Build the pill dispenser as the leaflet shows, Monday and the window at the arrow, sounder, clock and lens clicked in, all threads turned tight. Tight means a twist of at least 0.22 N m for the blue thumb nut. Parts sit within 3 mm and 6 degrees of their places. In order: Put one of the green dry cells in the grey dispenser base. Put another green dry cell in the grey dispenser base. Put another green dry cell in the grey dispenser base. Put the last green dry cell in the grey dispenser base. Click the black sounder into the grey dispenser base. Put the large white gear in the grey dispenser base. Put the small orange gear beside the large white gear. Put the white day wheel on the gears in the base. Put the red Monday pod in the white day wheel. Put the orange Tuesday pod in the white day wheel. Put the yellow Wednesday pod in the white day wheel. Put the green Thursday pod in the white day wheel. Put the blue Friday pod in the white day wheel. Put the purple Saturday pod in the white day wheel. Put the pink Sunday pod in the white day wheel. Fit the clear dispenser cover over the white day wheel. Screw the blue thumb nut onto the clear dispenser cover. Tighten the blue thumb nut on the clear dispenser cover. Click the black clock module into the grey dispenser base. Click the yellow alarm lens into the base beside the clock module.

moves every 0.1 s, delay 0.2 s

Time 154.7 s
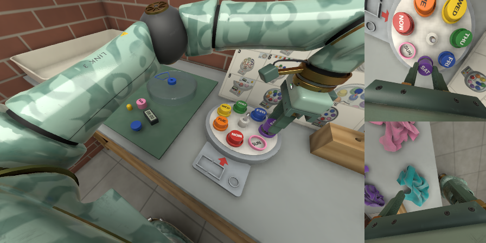C550 R637531203500600500448500415110e586481152 L562568303500600500539500592034e492519318 E532550

L499505499
Le501505501
hold
L500500500
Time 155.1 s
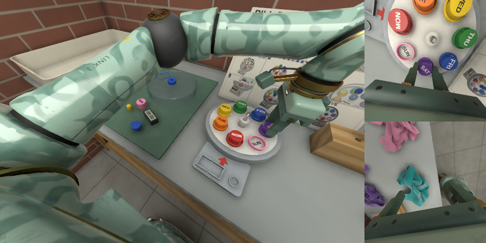C550 R637531203500600500448500415110e586481152 L562570303500600500539500592034e492521318 E532550

hold
L500500500500500500515
hold
hold
